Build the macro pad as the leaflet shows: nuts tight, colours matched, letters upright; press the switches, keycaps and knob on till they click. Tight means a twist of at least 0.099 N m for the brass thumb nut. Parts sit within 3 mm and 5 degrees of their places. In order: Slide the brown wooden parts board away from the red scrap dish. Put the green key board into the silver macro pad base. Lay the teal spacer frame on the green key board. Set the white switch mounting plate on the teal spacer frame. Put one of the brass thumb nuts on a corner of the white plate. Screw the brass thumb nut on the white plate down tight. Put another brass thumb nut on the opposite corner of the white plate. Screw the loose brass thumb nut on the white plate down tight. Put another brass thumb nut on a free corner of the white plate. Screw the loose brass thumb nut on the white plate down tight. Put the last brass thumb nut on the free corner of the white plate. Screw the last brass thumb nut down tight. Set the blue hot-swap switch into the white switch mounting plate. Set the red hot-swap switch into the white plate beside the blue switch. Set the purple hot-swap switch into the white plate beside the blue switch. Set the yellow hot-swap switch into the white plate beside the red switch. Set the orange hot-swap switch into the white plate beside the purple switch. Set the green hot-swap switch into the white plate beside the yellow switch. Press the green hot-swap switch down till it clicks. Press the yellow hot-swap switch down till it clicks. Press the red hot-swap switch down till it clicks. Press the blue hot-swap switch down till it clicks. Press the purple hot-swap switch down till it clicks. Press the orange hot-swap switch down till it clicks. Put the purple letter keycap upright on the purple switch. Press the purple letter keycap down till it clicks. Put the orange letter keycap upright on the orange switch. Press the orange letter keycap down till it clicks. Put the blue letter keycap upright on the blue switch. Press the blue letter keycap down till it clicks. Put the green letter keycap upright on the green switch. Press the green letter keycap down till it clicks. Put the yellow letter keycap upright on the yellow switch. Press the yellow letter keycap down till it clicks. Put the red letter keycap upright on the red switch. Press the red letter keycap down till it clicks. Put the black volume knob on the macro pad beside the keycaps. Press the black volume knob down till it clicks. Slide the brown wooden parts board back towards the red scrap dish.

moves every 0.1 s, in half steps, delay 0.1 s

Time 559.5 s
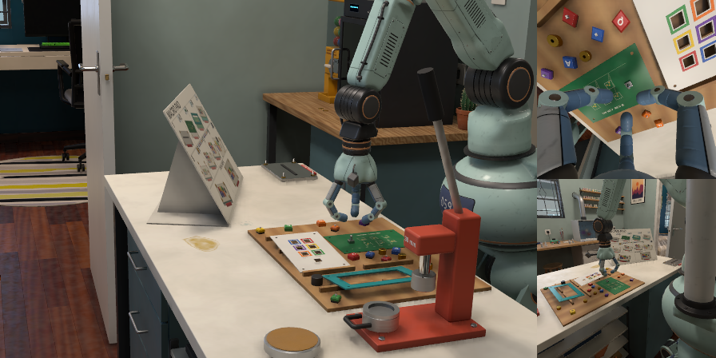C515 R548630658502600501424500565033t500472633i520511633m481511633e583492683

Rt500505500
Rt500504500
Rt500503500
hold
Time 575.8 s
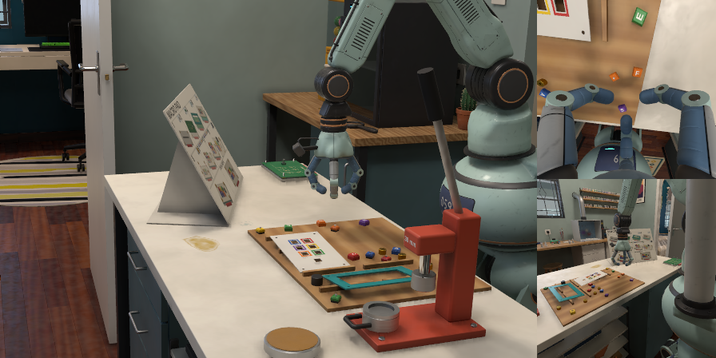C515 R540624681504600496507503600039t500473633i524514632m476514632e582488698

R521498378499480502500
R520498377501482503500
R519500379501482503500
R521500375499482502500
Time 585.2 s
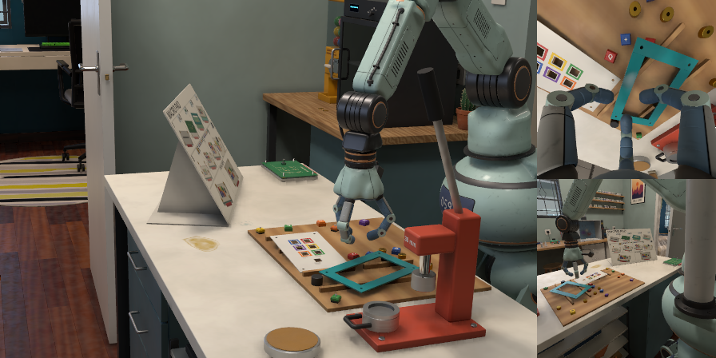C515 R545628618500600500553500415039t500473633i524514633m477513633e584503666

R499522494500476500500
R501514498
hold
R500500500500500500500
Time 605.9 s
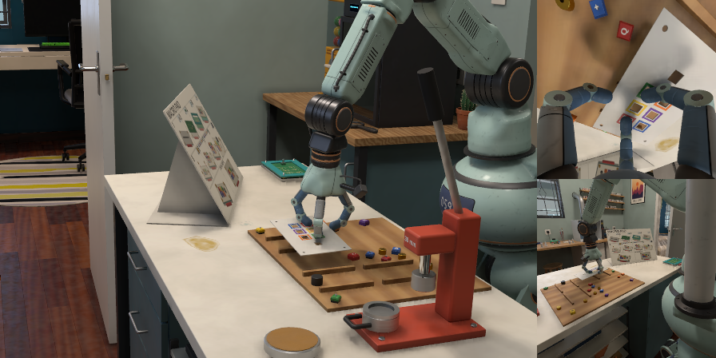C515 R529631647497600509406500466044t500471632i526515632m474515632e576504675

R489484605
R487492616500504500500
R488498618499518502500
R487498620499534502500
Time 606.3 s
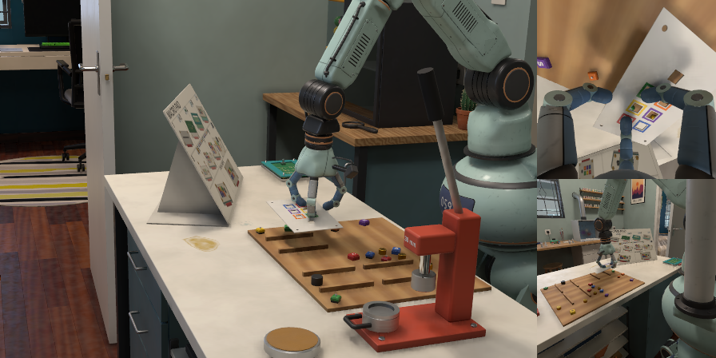C515 R527628671497600508405500469044t500470632i527515632m474514632e576497687

R487498620498554503500
R489498621498570506500i495499498
R489498621498582506500
R488498618497590505500
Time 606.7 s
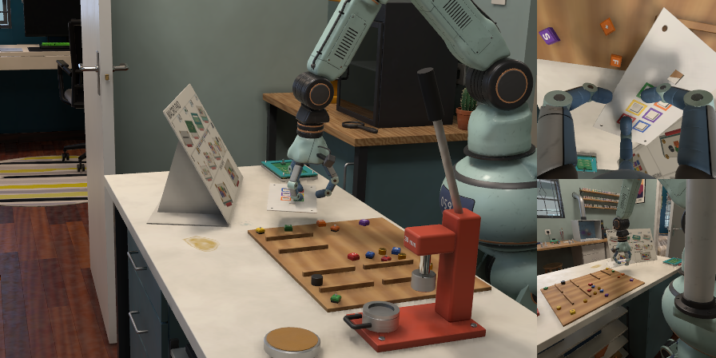C515 R524628697497600507401496513044t500470632i526515632m474514632e574494700

R486498617497598505500
R486498617497602505500
R487498620500606504500
R488498618500606504500
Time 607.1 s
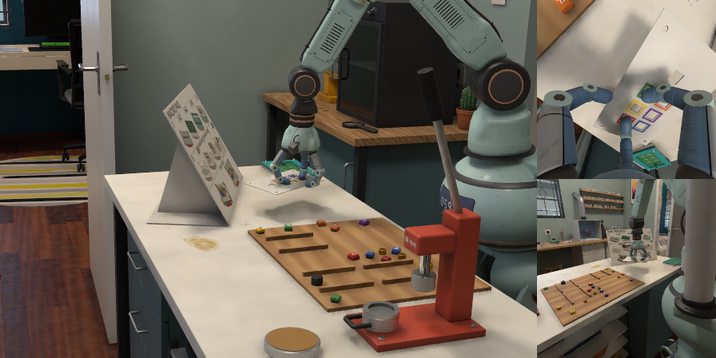C515 R521628723499600505437495577044t500471632i526515632m474514633e572494714

R488498614498604503500
R488498614498606503500
R487498616501604503500
R487498620501604503500
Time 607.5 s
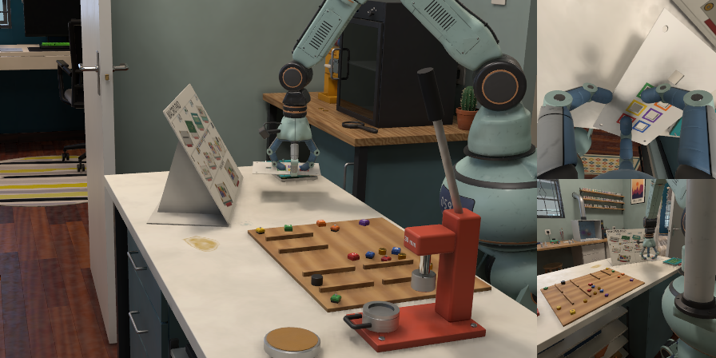C515 R519627748500600503511497599044t500471632i526515632m474514633e571496727

R487498620501600503500
R487498620500594500500m504500498
R486498617500582500500
R487500620502574501500
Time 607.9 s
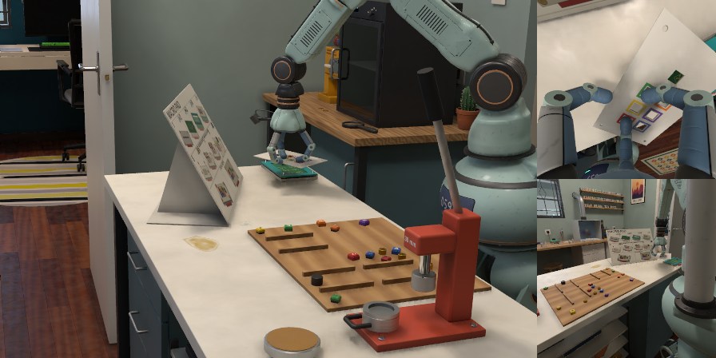C515 R516627775501600501575498566044t500471632i526515632m474515632e569502741

R488502607502558501500
R490504596502542501500
R492516576502520501500i495498497
R493530555503506499500
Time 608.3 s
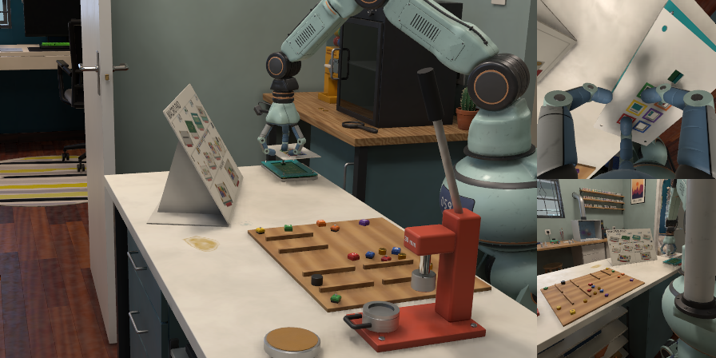C515 R514628797501600500595499532044t500471632i526515632m474515632e568511754

R496534528
R498530511
R499516502
Rm504499499
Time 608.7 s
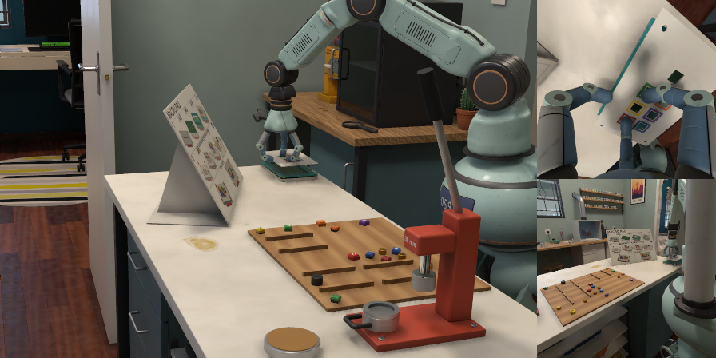C515 R513635803502600501595498531044t500471632i526515632m474515632e566518759

hold
hold
hold
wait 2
R501508498498500503500
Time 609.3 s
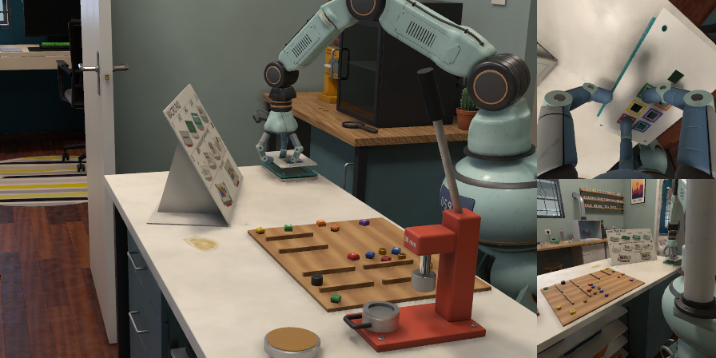C515 R513635803501600501595498532044t500471632i526515632m474515632e566518759

R501516498495502504500t500500501
R502518501
R501516503
R500512500
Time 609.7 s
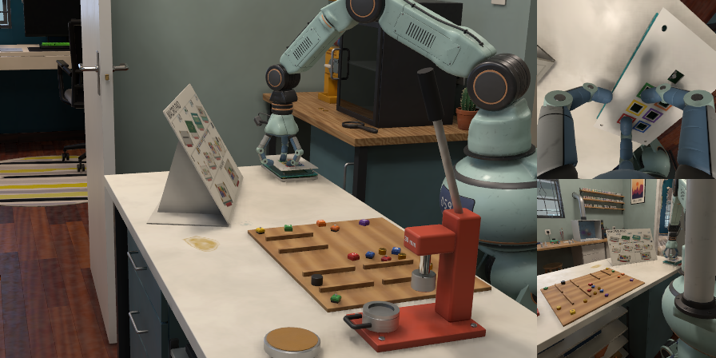C515 R513637803500600499595501531044t500471633i526515632m474515633e566520760

R501510498
R500506500
R500506500
R500506500
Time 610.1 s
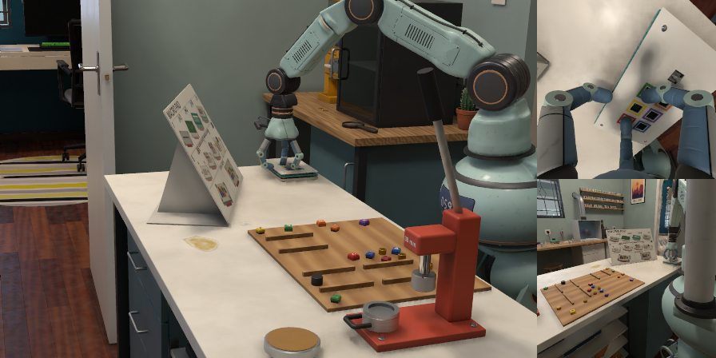C515 R513640803500600499595501531044t500471633i526515632m474515633e565521761

hold
hold
R500500500
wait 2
Ri497499499m502500499
Ri499500500m501500500
Rt500498500i502501501m498501501
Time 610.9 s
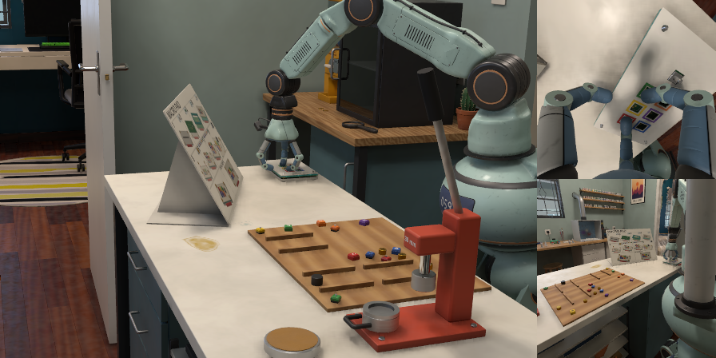C515 R513641803500600499595501531044t500471633i526515632m474515633e565522761

Rt500496501i503502503m497502503
hold
hold
R500502500
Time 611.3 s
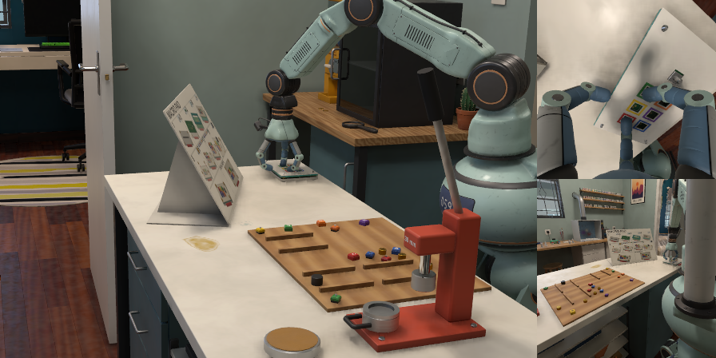C515 R513641803500600499595501531049t500467634i528516634m472517635e565522761

Rm498500500
Ri502500500
Ri502501501
hold
Ri503501501
Rm498500501
R500498500
R500488500
R500476500m498501501
R500462500t500499501i500500499m500500499
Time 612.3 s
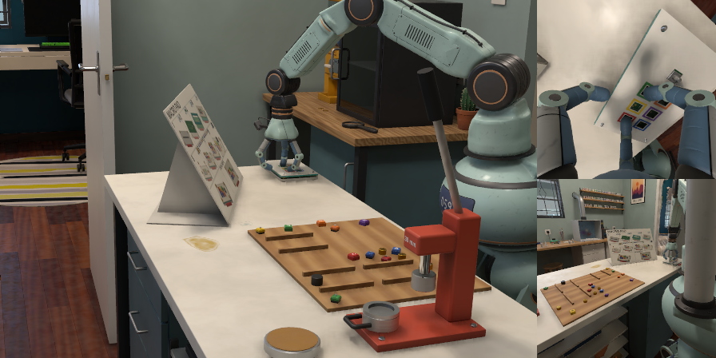C515 R513640803500600499595500531052t500467634i530517635m470516635e565521761

R500460500t500500501i499499499m501500499
R500462500
R500476500501500498500i499500500
Rm501500500
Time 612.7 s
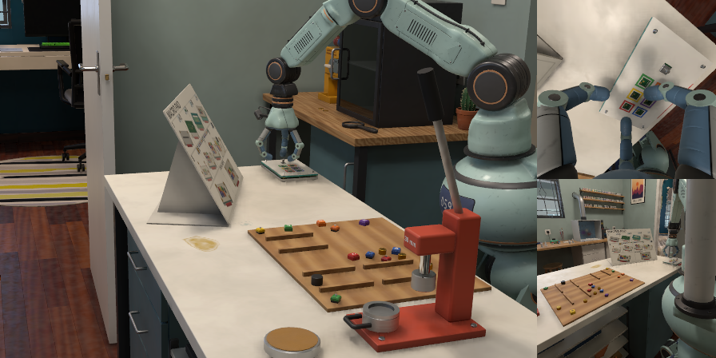C515 R513632803499600499595501531052t500466635i530517634m470517635e567516759

R500498500
hold
R500500500
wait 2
Rt500498502i501501502m498501502
Rt500487508i511506508m489506508
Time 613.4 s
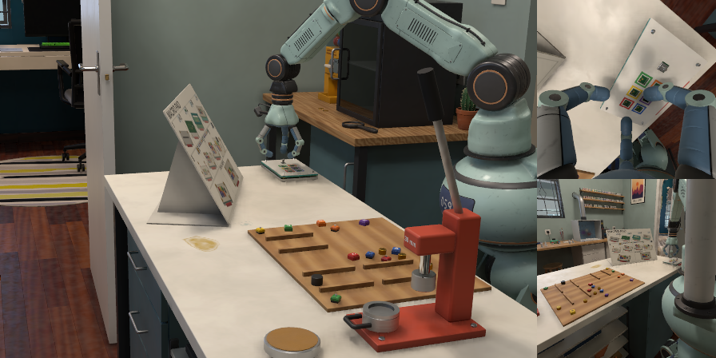C515 R513630803500600500595500531051t500467635i529517635m471517635e567515759

Rt500473512i526515513m474515513
Rt500461510i536521510m464521510
Rt500469505i531518504m469518504
Rt500480500
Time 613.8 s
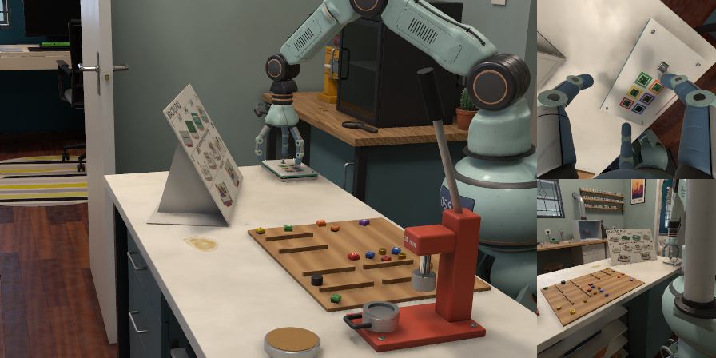C515 R513630803500600500595500531120t500433648i560534648m440534648e567515759

Rt500490498
Rm499501499
Rt500497499
hold
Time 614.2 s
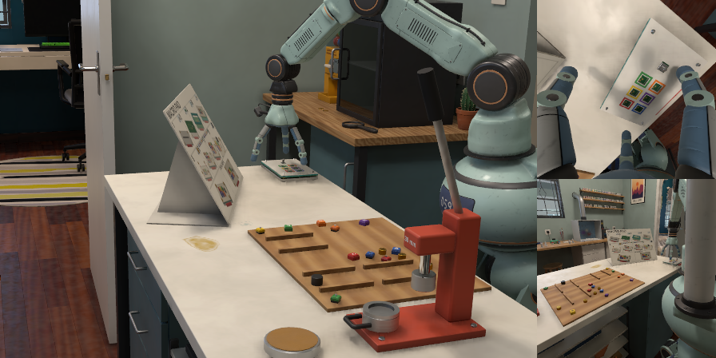C515 R513630803500600500595500531142t500419647i571541647m429541647e567515759

R504496491t500513500i490494500m510494500
R510488473500496500500t500513500i489494500
R521486449500490500500t500511500m510494500
R529492426500482500500t500507499i492495499m509495499
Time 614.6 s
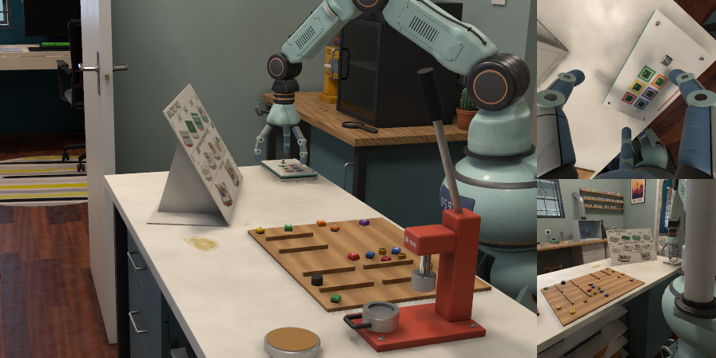C515 R514629799500600500594500533125t500430647i561535647m439535647e568513757

R535496406500474500500t500505500i491495500m509495500
R540498393500468500500t500505500i491495500m510495500
R545500386498464499500t500506500i490494500m510494500
R545500386498460499500t500507500i491495500m510494500
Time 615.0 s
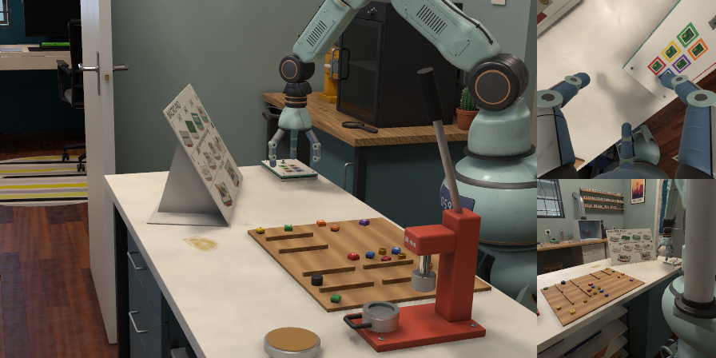C515 R522628778499600501586500551105t500436647i552530647m449529647e571502746

R543500389498458499500t500508500i491494500m510494500
R543500389498456499500t500508500i490494500m510494500
R545500386498452499500t500508500i490494500m510494500
R543500389498450499500t500508500i490494500m510494500
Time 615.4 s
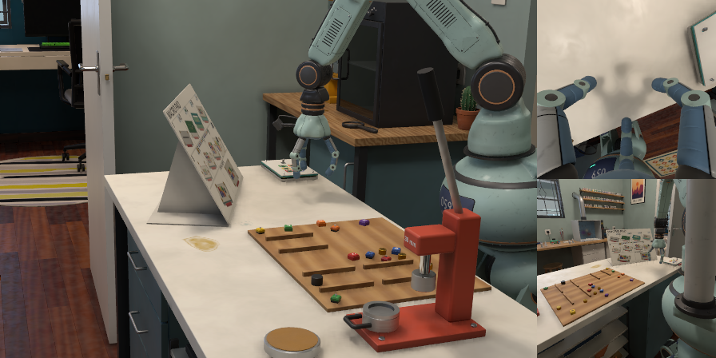C515 R532628753500600501564500576081t500446647i541523647m461522647e575493733

R543500389498448499500t500508500i489494500m511494500
R544500388498448499500t500512500i489494500m511494500
R542500387498446499500t500512500i489494500m511494500
R544500388498446499500t500512500i489494500m506496500
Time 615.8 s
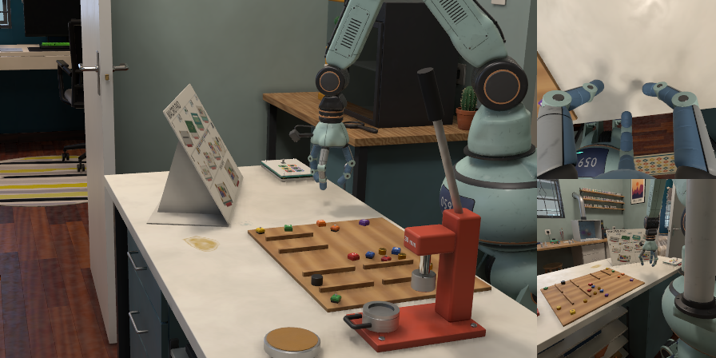C515 R542628729500600501530499595054t500458647i528516647m474515647e580488721

R543498389498446499500t500512500i495497500m505497500
R541498388498444499500t500512500i495497500m504498500
R541500388498444499500t500504500i497498499m502499499
R541500388498446499500t500503498i492496497m507496497
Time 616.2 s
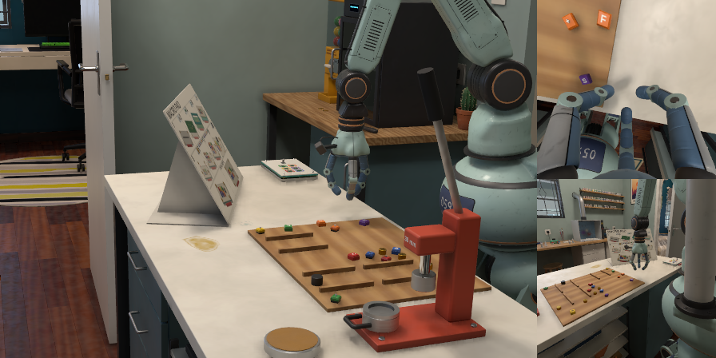C515 R551628704500600501488499599033t500473647i520512647m480512647e584485708

R542500387498446499500t500505500i499500500m501499500
R542500387498446499500t500504499i497498499m503498499
R541502388497450498500t500506499i495497498m505497498
R542502387497450498500t500501501i502501501m498501501
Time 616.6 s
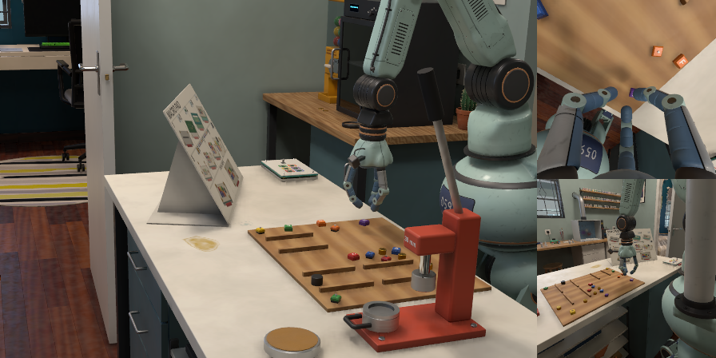C515 R560628680499600501450499587025t500477646i516510646m483510646e589484696

R542500387498452499500t500500501i504502501
R540500386498454499500t500499501
R541500384498458499500
R542502387498462499500
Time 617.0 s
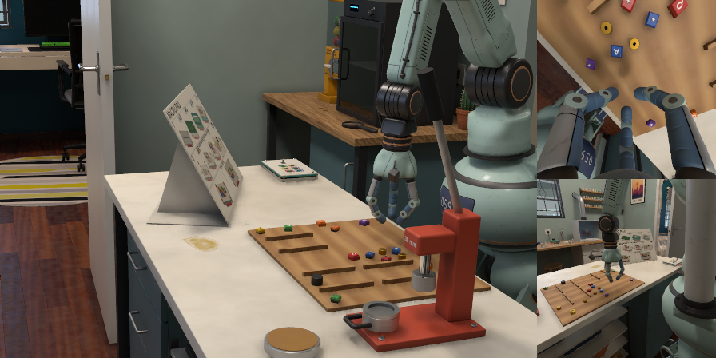C515 R570628655500600501423499564027t500478647i519511646m481511647e593485684

R538500393498466499500
R535500401498470499500
R531500415498476499500
R527502429498484499500
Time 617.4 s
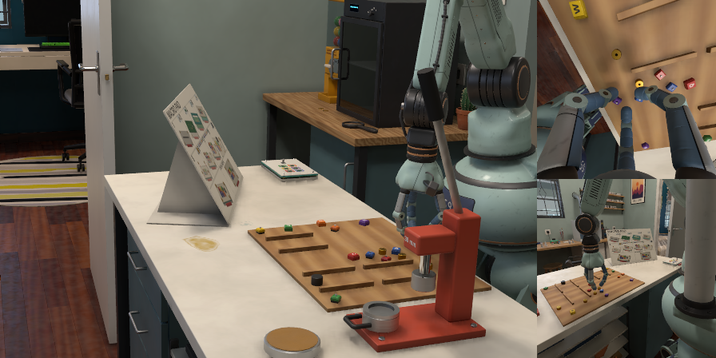C515 R579628633499600501410499543028t500478647i519511646m481511647e598489672

R519500445498490499500
R513500461498494499500
R509500475498496499500
hold
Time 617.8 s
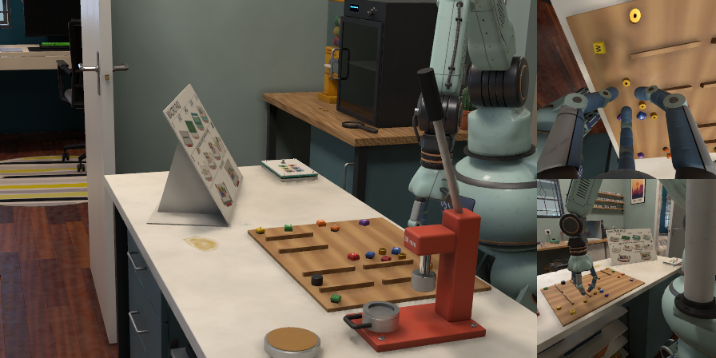C515 R583628622500600500407500536028t500478647i519511646m481511647e601492666

R499500497
hold
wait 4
R500502500
R500514500
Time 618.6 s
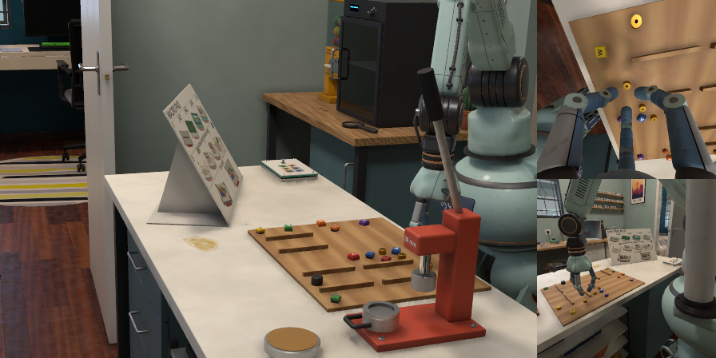C515 R583628622500600500407500536028t500478647i519511646m481511647e601492665

R500524500
R500526500
R500520500
R500510500
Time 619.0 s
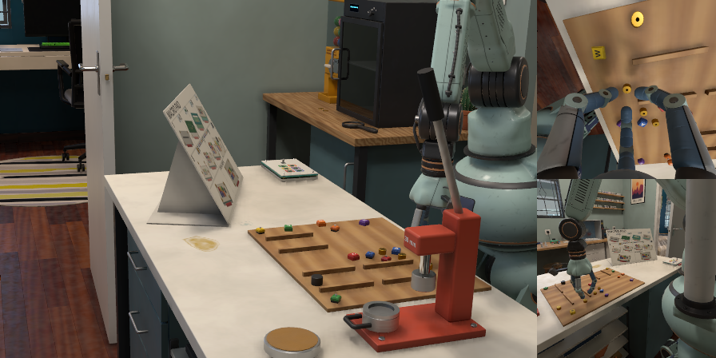C515 R583632622500600500407500536028t500478647i519511646m481511647e599494663

R500504500
hold
hold
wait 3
R499510502
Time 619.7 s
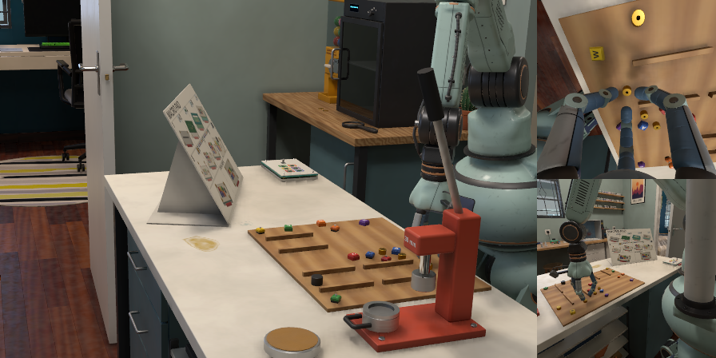C515 R583633622500600500407500536028t500478647i519511646m481511647e599495662

R497520501
R497524501
R500522500
R500518500
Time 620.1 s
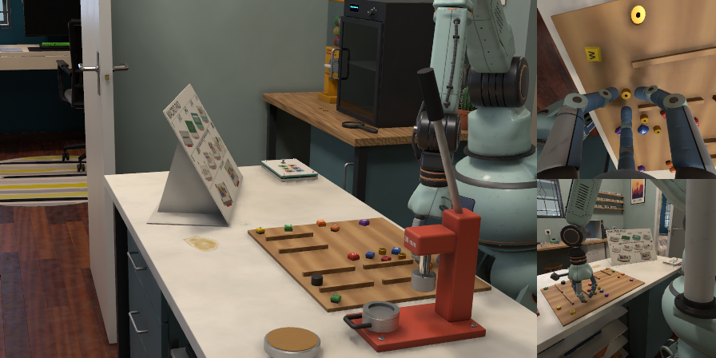C515 R582637622500600500407500536028t500478647i519511646m481511647e598497661

R500514500
R500508500
hold
hold
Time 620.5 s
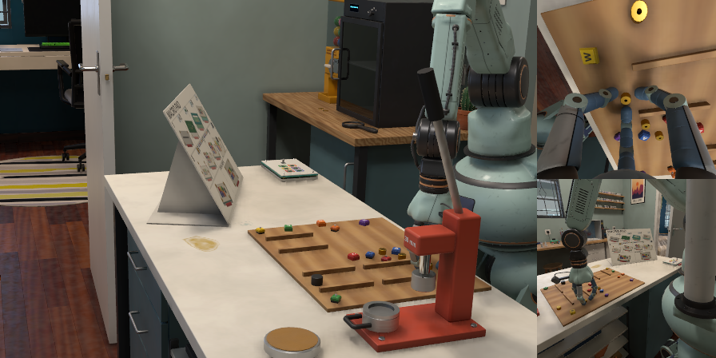C515 R582640622500600500407500536028t500478647i519511646m481511647e597499659

R500500500
R500498500t500505500i496498500m504498500
hold
Rt500505500i496498500m505497500
Rt500505500i496498500m505497500
Rt500505500i496498500m505497500
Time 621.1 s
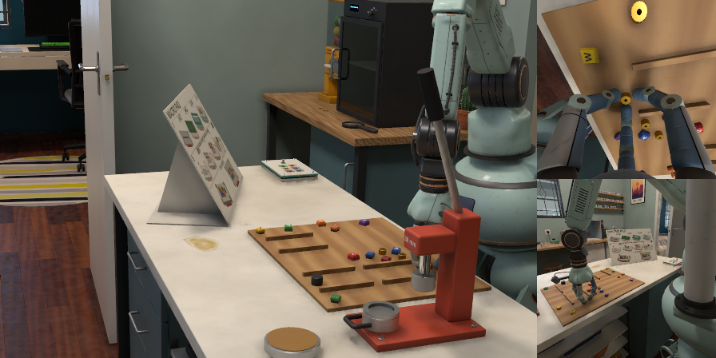C515 R582639622500600500407500536020t500483647i516509646m484509647e597499659

Rt500505500i496498500m505497500
Rt500500499i496498500m501499500
Rt500502499i498499499m503498498
R500500500t500505498i494497497m507496496
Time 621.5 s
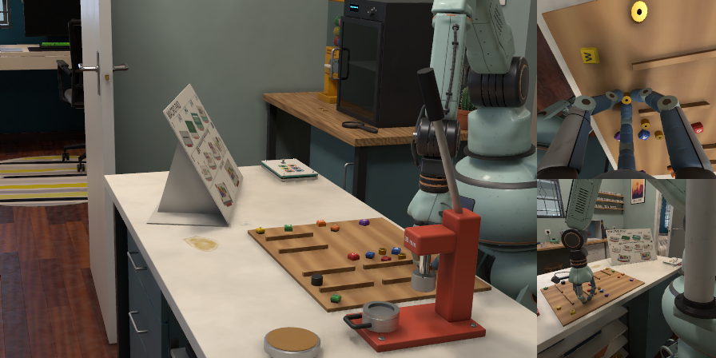C515 R582639622500600500407500536013t500486647i513508647m488507648e597499659

Rt500509496i491495494m511494493
Rt500507497i493496496m509495496
Rm508495496
hold
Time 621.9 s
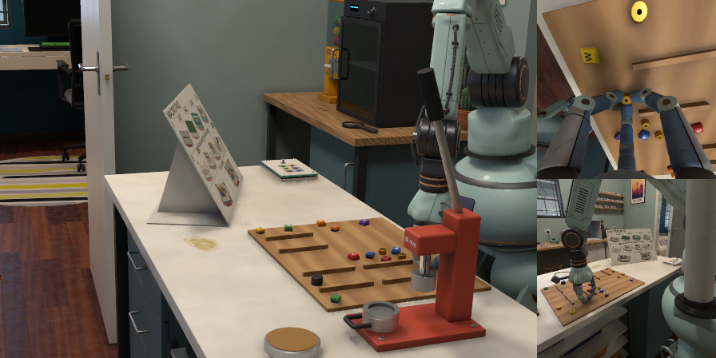C515 R582639622500600500407500536011t500487647i512507646m489507646e597499659

hold
R500494500
R500486500
R500468504500498500500
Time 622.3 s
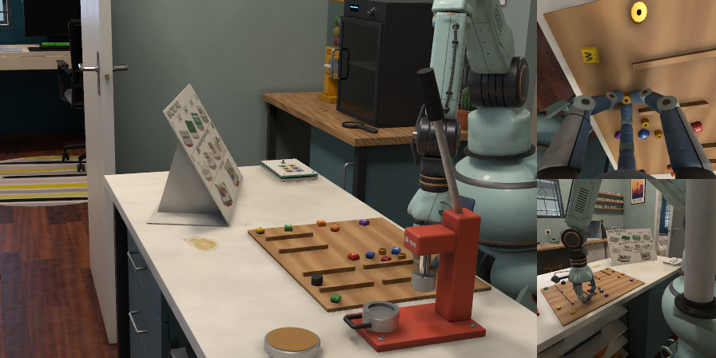C515 R582638622500600500407500536011t500487647i512507646m489507647e597499659

R497454512500494500500
R489454543500488500500
R480462575500478500500i494495497m507494496
R473476601500470500500
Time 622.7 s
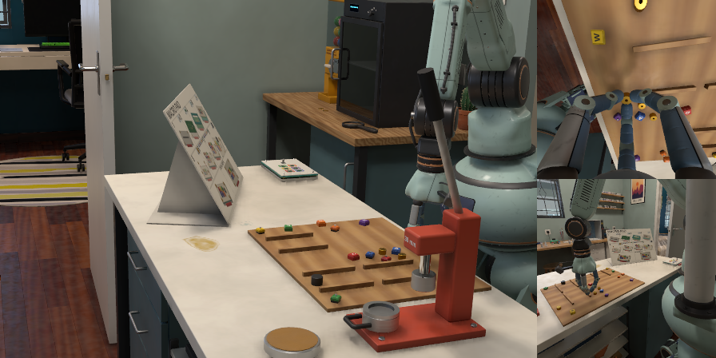C515 R581629628500600500404500529011t500487647i512507646m489507647e599492666

R469490615500464500500t500507497i493495496m508493495
R469498618501458498500t500508496i492494495m509493494
R469500618503456499500t500509496i491494495m511492494
R468500620502452501500i491494495m510492494
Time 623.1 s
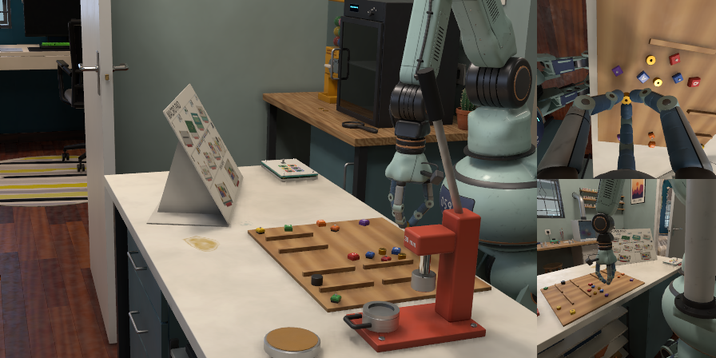C515 R574627653500600499400500500010t500487647i512507646m489506646e596485680

R469498618502448501500
R468498620502446501500
R465498620502444501500
R466500619503442499500
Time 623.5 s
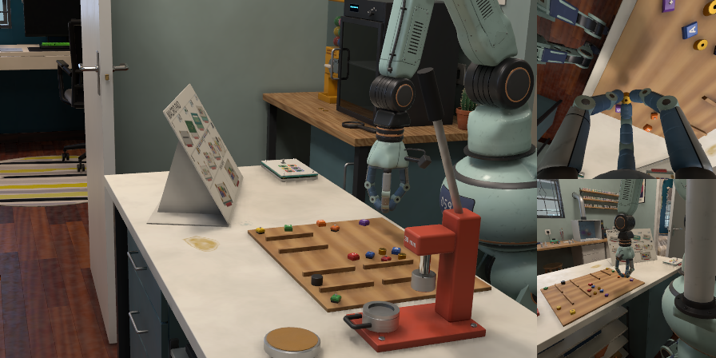C515 R567627679500600499407499462010t500486647i512507646m489506646e593482693

R466500619503440499500
R465498620502440501500
R466498623502440501500
R465500625502438501500
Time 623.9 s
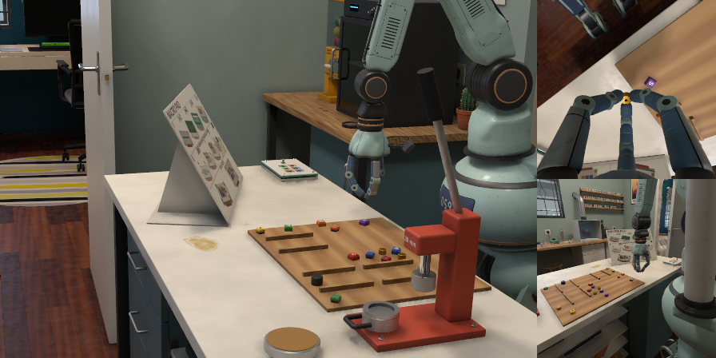C515 R560627705500600499433499426010t500486647i512507646m489506646e589482706

R465500620502440501500
R467500621503440499500
R466500623503440499500
R466500623502442501500
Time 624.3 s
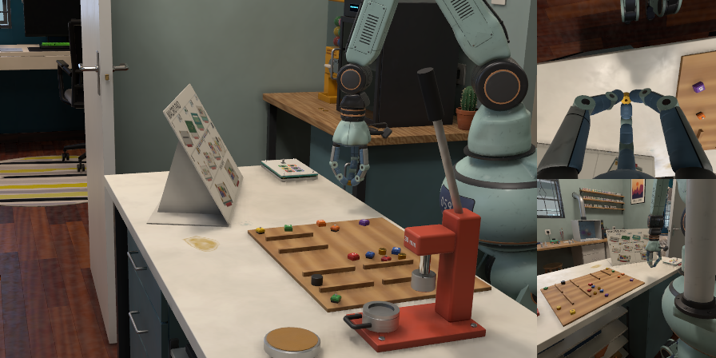C515 R553626731500600499472499404010t500486647i512507646m489506646e586483719

R466500623502444501500
R466500623502448501500
R465500620502452501500
R465500620503454499500
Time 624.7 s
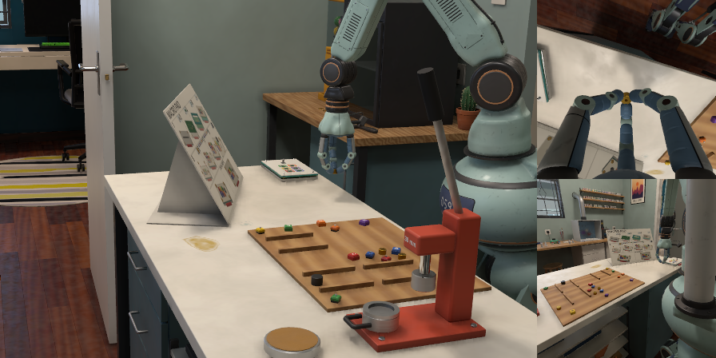C515 R545626758500600499512499401010t500486647i512507646m489506646e583487733

R467500617503458499500t500510495i492493495m509492494
R469500611502464501500
R471502600502468501500
R476508582502476501500
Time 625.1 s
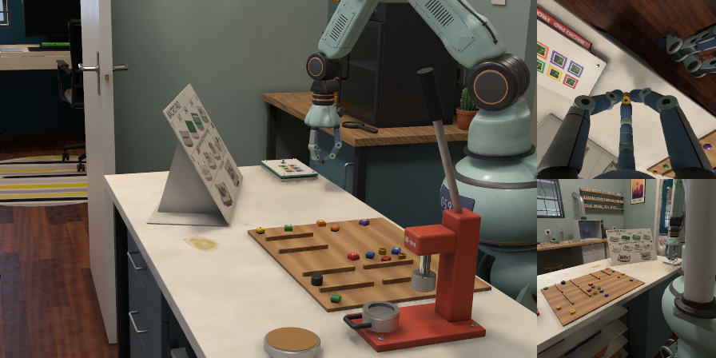C515 R539626782500600499541499409010t500486647i512506646m489506646e580494746

R482516565502484501500t500509496i493495496m507493496
R488522540502490501500t500508496i494495497m506494496
R494524517502494501500
R498516503i495496497
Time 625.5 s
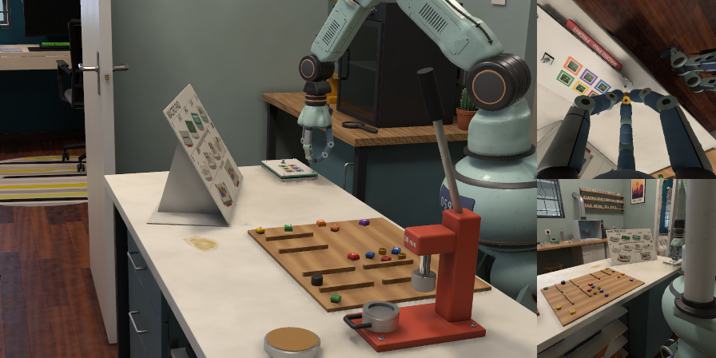C515 R536630794500600499551499414011t500486647i512506646m488506647e577501754

R500506500m506494496
hold
hold
hold
hold
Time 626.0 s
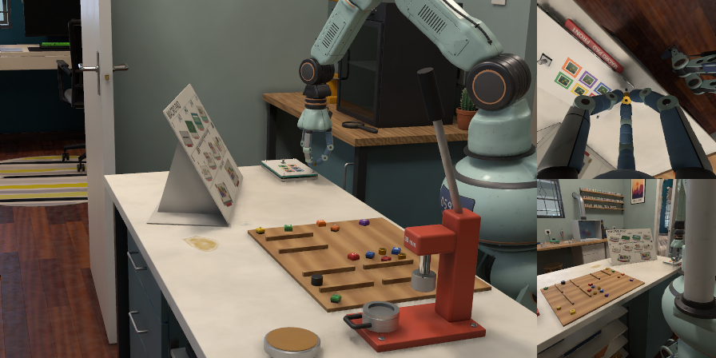C515 R535631795500600500552500414011t500487647i512507646m488506647e576502755

hold
R500508500
R500514500
R498516499
R498514499
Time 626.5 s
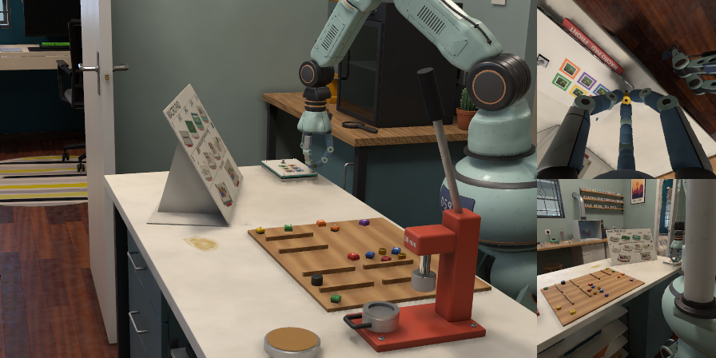C515 R535633795500600500552500414011t500487647i512507646m488506647e575503755

R500510500
R500506500
R500506500
R500506500500510500500
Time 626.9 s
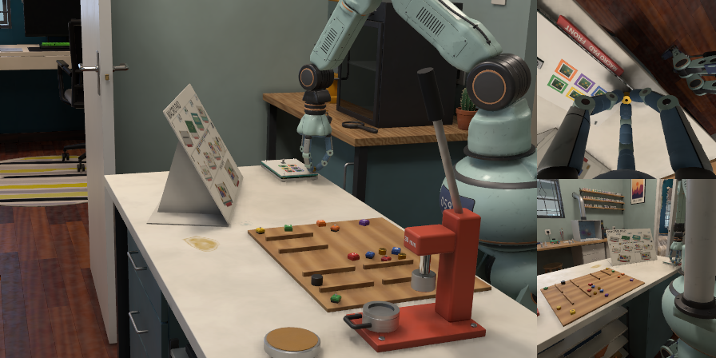C515 R535635794500600500552500414011t500487646i513507646m488506646e574504756

R500504500500550500500
R500502500500594500500t500508496i492494496m507495496
R500502500501614498500t500509496i490495495m509495496
R500502500501620498500i489494494
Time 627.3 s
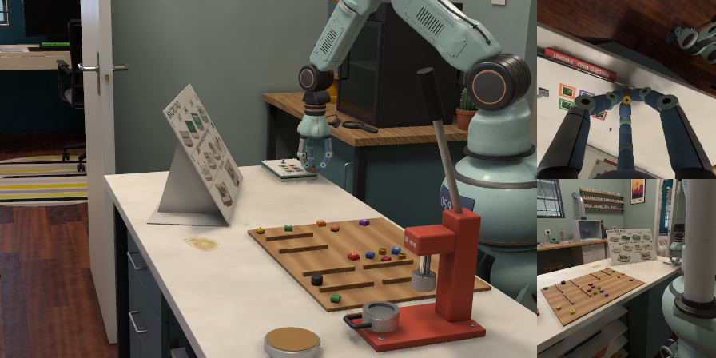C515 R535636795500600500507500400010t500487646i513506646m489504646e574505756

R500502500500620500500
R500502500500620500500
R501502498500622500500i489495494m509496495
R501502498500622500500
